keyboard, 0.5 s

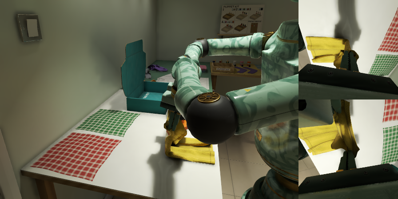R 107 359 754, -19 98 1, -95 -19 23, 3. L 82 357 642, -16 98 10, -91 -19 36, 3. Base. Camera 1266, 0 37 93, 100 0 0

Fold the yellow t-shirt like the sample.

R> d56 f13 s15 q1 j4 L> d57 f13 s16 i1 e2 j3
